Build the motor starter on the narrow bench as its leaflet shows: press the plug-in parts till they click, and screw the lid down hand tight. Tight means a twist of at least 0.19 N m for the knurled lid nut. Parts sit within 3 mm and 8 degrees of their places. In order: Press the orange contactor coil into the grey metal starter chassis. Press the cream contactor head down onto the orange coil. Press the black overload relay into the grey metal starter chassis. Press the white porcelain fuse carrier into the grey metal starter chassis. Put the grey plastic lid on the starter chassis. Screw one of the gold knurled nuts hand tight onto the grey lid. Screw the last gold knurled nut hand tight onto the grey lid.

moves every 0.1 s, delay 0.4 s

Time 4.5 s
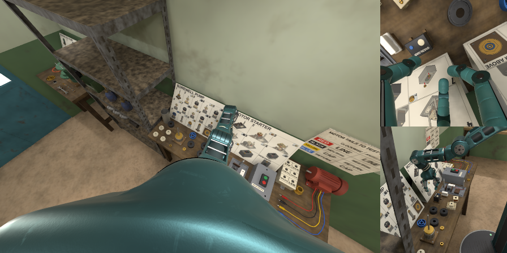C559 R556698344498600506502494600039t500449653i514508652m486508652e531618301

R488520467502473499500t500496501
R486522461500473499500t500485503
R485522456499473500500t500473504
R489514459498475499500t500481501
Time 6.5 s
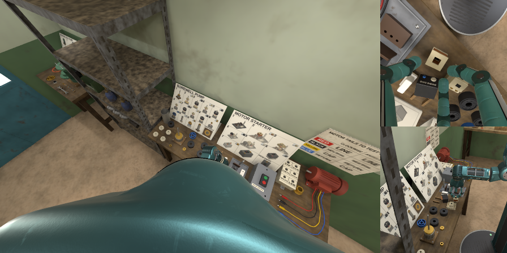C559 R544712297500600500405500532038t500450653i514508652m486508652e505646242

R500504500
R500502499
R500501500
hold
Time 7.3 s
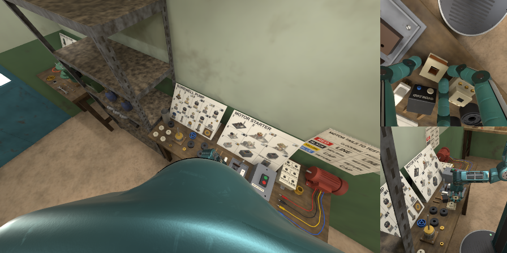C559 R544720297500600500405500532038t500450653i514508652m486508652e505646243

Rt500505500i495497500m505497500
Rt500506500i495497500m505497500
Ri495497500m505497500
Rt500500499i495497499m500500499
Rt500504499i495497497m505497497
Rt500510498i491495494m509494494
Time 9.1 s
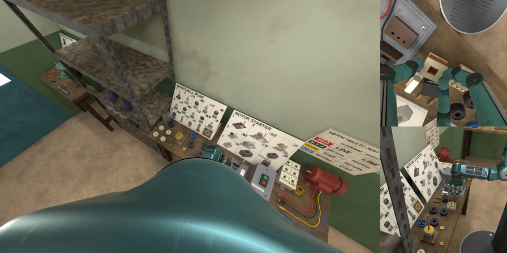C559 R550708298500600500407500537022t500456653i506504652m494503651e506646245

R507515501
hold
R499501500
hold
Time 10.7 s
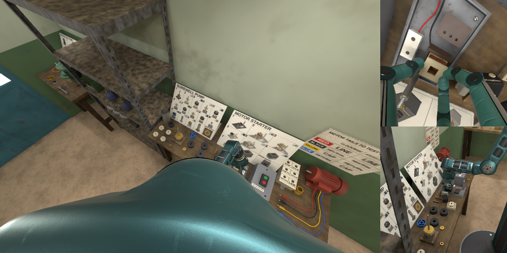C559 R575714303502600500416502554022t500456653i506504652m494503651e519643261

R500507500
R500508500
R500507500
R500505500
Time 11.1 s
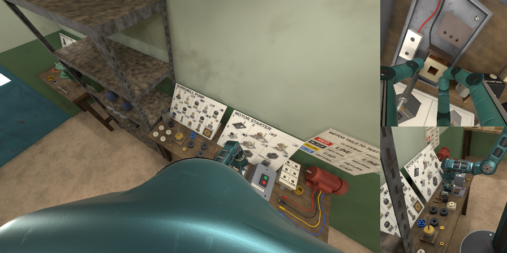C559 R575715303503600500416502554022t500456653i506504652m494503651e519643261

R500503500
hold
hold
R500500500t500490500
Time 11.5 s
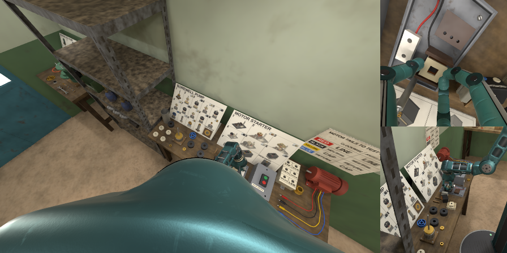C559 R575718303502600500416502554022t500456653i506504652m494503651e520643262

Rt500489500
Rt500488500
Rt500494500
Rt500501500
Rt500504500
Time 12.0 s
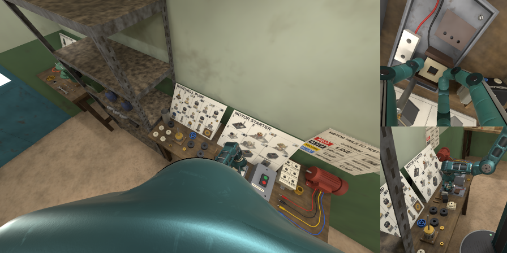C559 R575719303503600500416502554022t500456653i506504652m494503651e520643262

hold
Rt500502500
hold
hold
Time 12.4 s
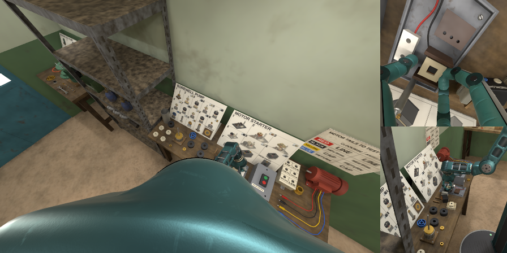C559 R575719303503600500416502554029t500445653i506503651m494503651e520643262

R499500500
R498499501
R499496501
R498490501
R493479501
R485470502500499500500
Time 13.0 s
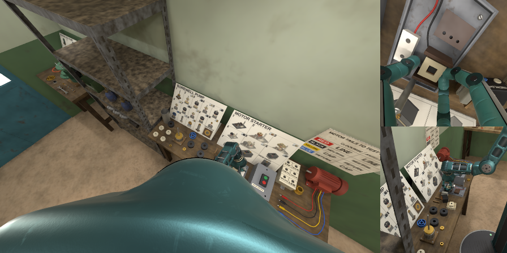C559 R575719303503600500416502554027t500447653i506503651m494503651e520643262

R468472504500497501500
R451480505500496502500
R442489506500495502500
R441496507500494502500
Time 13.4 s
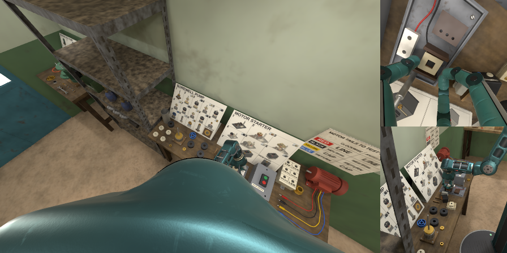C559 R573712303503600500416502553027t500447653i506503651m494503651e518643261

R444505507500493502500
R451512506500493502500
R469516504500495502500
R487517502500497501500
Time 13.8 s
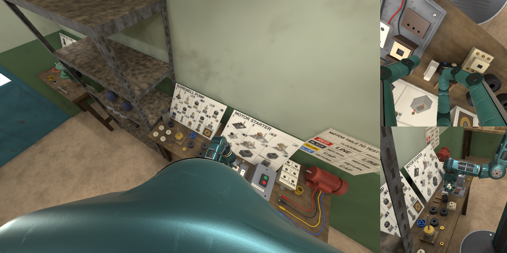C559 R552704306502600500412501548027t500447653i506503651m494503651e510645254

R496511501
hold
R500500500
hold
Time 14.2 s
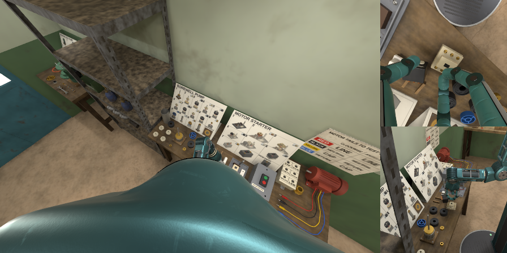C559 R535709308500600500408500540027t500447653i506503651m494503651e506646250

R500501500t500502500i503502499m497502499
R500506500t500508500i520512501m480512501
R501512499t500512500
R501514499t500512500m484509502
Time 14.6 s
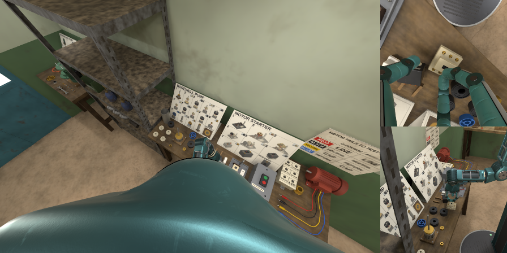C559 R535711308500600500408500540027t500447653i506503651m494503651e506646250

R500513500t500512500
R499510500t500509500i502501500m498501500
R500507500t500503499i495497498m505497498
R500505500t500502500i500500501m501500500
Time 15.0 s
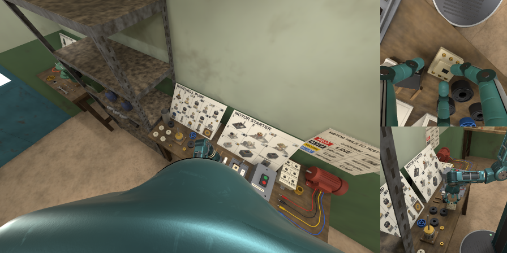C559 R535715307500600500408500540046t500457653i522513652m478513652e506646250

Rt500502500i499499500m501499500
R500501500t500509498i493496498m506496498
Rt500502500i501501500m498501501
Rt500501501m497502501
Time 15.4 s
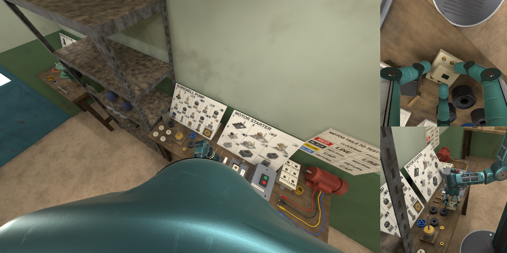C559 R535718308500600500408500540043t500467653i525514652m476514652e506646251

Rt500499501i505503501m495503501
Rt500502500i499499500m502499500
Rt500506500i496498500m504498500
hold
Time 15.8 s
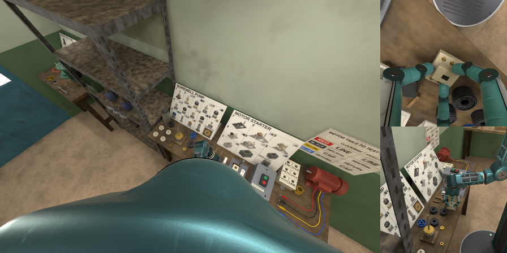C559 R535719308500600500408500540037t500471652i522513652m478513652e506646251

Rt500505500i496498500m504498500
Rt500506500i496498500m504498500
Rt500503499i497498499m503498499
Rt500508496i490494495m510494495
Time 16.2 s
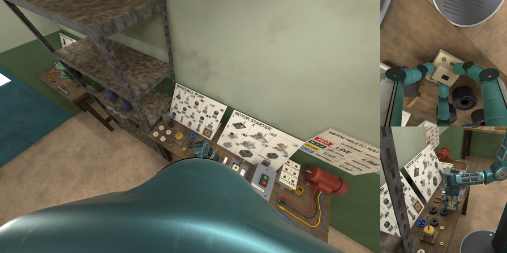C559 R535719308500600500408500540035t500474653i522513652m478513652e506646251

Rt500513493i483490491m517490491
R500499500t500515493i481489490m519489490
R500495500
R502489500499501500500t500513494
R509476499500502500500
R519465497500503500500
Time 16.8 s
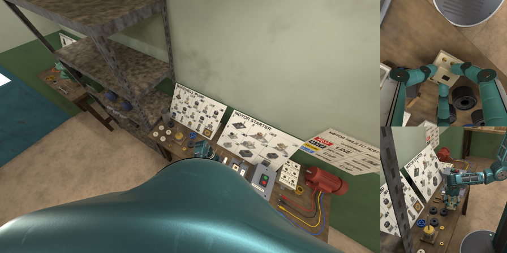C559 R535719308500600500408500540028t500478652i520512652m480511652e506646251

R537466493500506500500
R555472490500508500500
R566483488499508500500t500509496m517491491
R570495486499508500500m516492493
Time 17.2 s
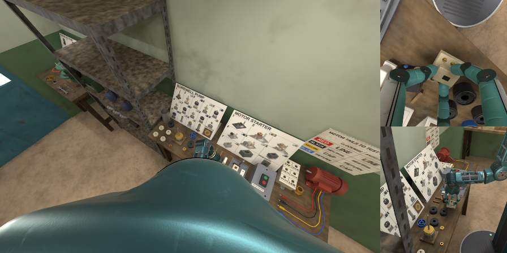C559 R536714307500600500409500541028t500479652i520511652m480511652e507646251

R566503489499506500500t500506497i477488487m517492491
R556509490499503499500i477488487m518492491
R534514493i477488487m518492491
R514516497i479489489m518493492
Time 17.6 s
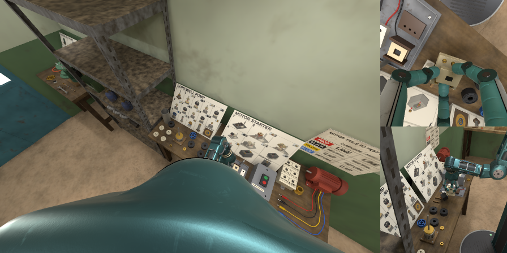C559 R554702304499600501412499548025t500484650i522512653m482511651e512645254

R503511500i479490489m518493492
R501504500i478489488m518493491
Rt500506498i477489488m519493491
Ri477489488m519494491
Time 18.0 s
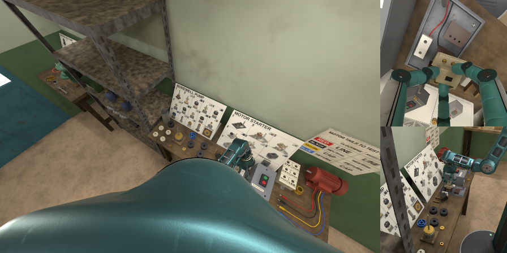C559 R579705299498600500416499554025t500483650i521512652m481511651e520643260

R500500500500502500500i477490488m520494491
R502501498499510500500i477490488m520494491
R504501497497518501500i477490487m520495490
R503502498497514501500i477490487m520495490
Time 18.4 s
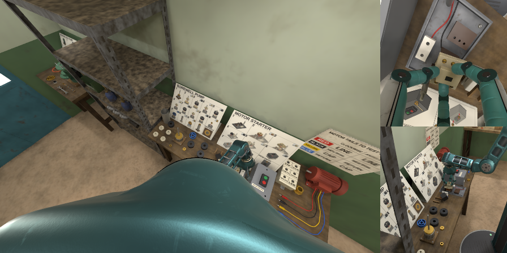C559 R581708299499600500416500554025t500483650i521512652m481511651e522643261

R501503499499505500500i477491488m520495491
R500502500i478491488m520496491
Rt500505497i478491488m520496491
Rt500505498i477491488m520496491
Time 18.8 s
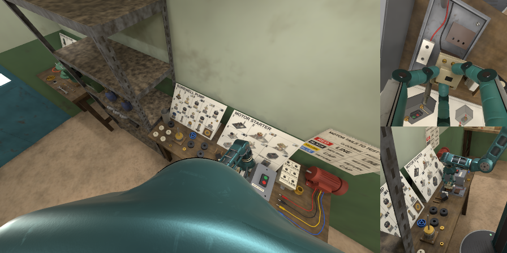C559 R581708299499600499422500562025t500483650i521512652m481511651e524641264

Ri477491488m520496491
R500500500i477491488m520496491
R500502500i477491488m520497491
R499503500499499499500t500504498i477492488m520497491
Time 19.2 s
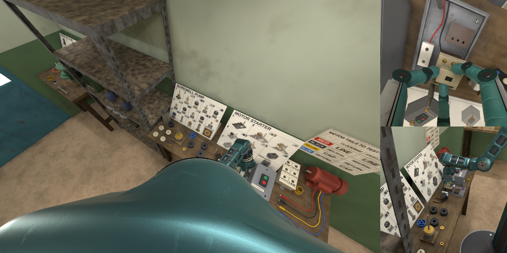C559 R582709299499600497427501569025t500483650i521512652m481511651e525641265

R499503500i477492488m520497491
R499502500i477492488m521497491
R500501500i476492487m520497491
Ri476492488m521497491
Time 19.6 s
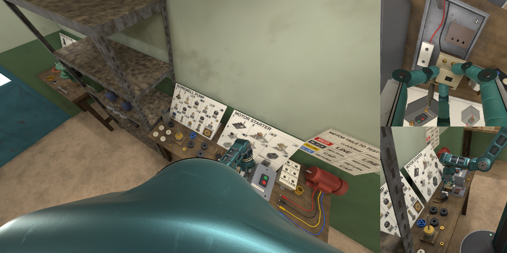C559 R582710298499600497427501569025t500483651i521512652m481511651e525641265

Ri477492488m521498491
Rt501503499i477492488m521498491
Ri477492488m521498491
R500502500t501503499i476492488m521498491
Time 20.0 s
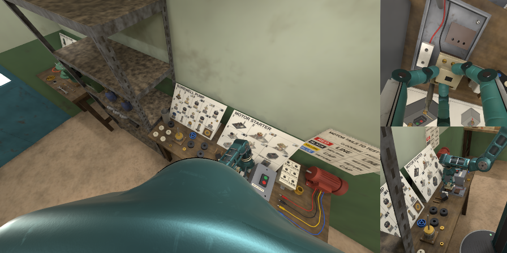C559 R582711299500600496427502568025t500483650i521512652m481511651e525641265

R500503500t501503499i476492488m521498491
R500504500t501503499i476492488m521498491
R500504500t501503499i476492488m521498491
R500504499t501503499i476493488m521498491
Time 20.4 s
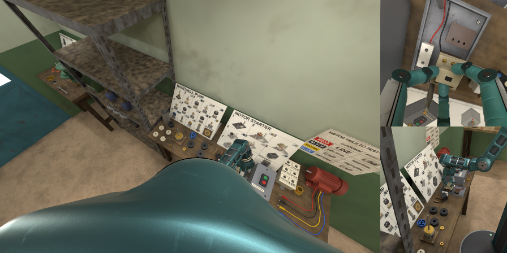C559 R582711298500600496427502568025t500482651i521512652m481511651e525641265

Rt501503499i476493487m521498491
R500502499t501502499i476493487m520498491
R500501499t501502499i476493488m520498492
R500499499t501502499i476493488m520498491
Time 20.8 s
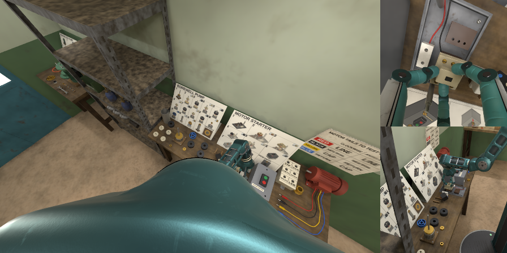C559 R582712299500600496427502568025t500483651i521512652m481511651e526641266

R500498499t501502499i476493488m520498492
Rt501502499i475493487m521497491
Rt501502499i475492487m521497491
Rt501502499i475492487m521497491
Rt501502499i475492487m521497491
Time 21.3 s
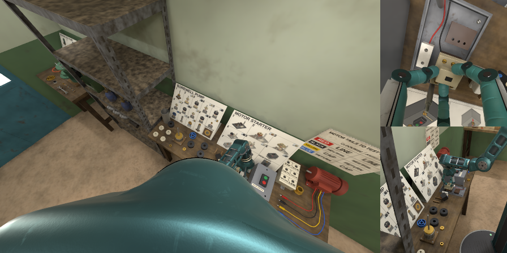C559 R582711298500600496427502568025t500483651i521512651m481511651e525641265

Ri481493491m516498494
R500498499t500501500i493498498m506499499
R500497500t500499500i501500500m499500500
R500497500t500498500
R500496500t500498500i501501499m499501499
R499494500t500497500i501501499m499501499
R498490501t500492501i505503500m495503500
R494482506500499500500t500487501i509505501m491505501
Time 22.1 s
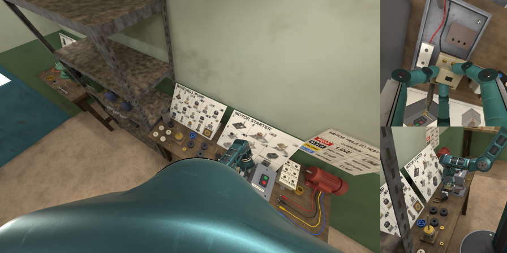C559 R582711298500600496427503568028t500482651i522513652m480512652e525641265

R489475514500497500500t500488501i507504501
R478478526501495500500i503502501
R468486537501494500500
R463494542501493501500t500498500
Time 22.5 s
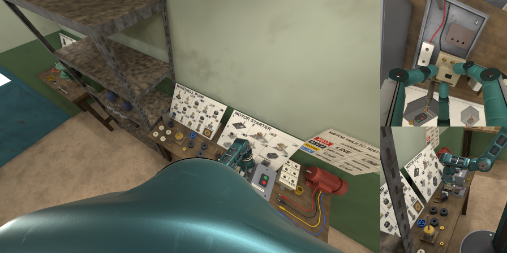C559 R581708299500600496427502568034t500478651i524514651m478513651e525641265

R463500543502492501500
R465507540502493501500
R470512535502494501500
R481515522
